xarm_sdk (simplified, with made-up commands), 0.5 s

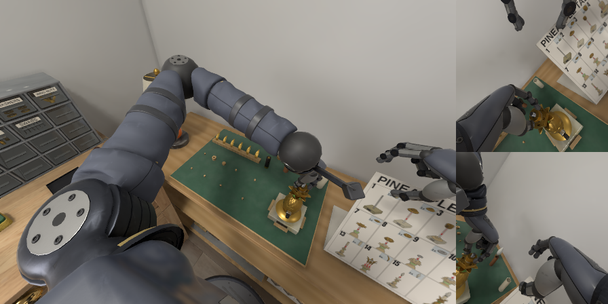R 504 -95 327, 36 36 -86, 61 61 50, 59, tips 15 10 125, 24 83 125, 7 84 125, -10 40 66, -22 39 59. L 458 45 207, 0 0 -100, -98 21 0, 2, tips 1 -35 124, 30 -59 125, 7 -44 70, -10 -42 62, -21 -41 56. Base. Camera 113 51 612, 55 44 -71, 63 -78 0
right.set_servo_cartesian([503.8, -95.4, 326.7, 149.7, -0.1, 134.7])
right.set_gripper_position(519)
right.move_thumb(15.5, 9.8, 124.6)
right.move_index(23.7, 83.1, 125.4)
right.move_middle(6.6, 83.5, 125.5)
right.move_ring(-10.0, 40.0, 66.0)
right.move_little(-21.5, 39.1, 59.2)
left.set_servo_cartesian([457.7, 44.8, 207.4, -179.9, 0.2, -102.3])
left.set_gripper_position(17)
left.move_thumb(0.9, -35.0, 123.6)
left.move_index(29.8, -59.4, 125.1)
left.move_middle(6.7, -44.3, 70.1)
left.move_ring(-10.0, -41.6, 62.4)
left.move_little(-21.3, -40.8, 55.7)
base.move(0.0, 0.0, 0.0)

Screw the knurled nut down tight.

right.set_servo_cartesian([504.0, -95.3, 326.7, 149.7, -0.2, 134.7])
right.set_gripper_position(517)
right.move_thumb(15.6, 10.4, 124.5)
right.move_index(23.6, 82.6, 125.4)
right.move_middle(6.6, 83.0, 125.5)
right.move_ring(-10.0, 40.0, 65.9)
right.move_little(-21.3, 39.1, 59.2)
left.set_servo_cartesian([458.7, 44.9, 206.7, -179.8, 0.2, -102.3])
left.set_gripper_position(156)
left.move_thumb(12.9, -24.0, 123.7)
left.move_index(17.8, -70.5, 125.2)
left.move_middle(6.6, -44.3, 70.2)
left.move_ring(-10.0, -41.5, 62.1)
left.move_little(-21.4, -40.8, 55.2)
base.move(0.1, 0.0, 0.0)
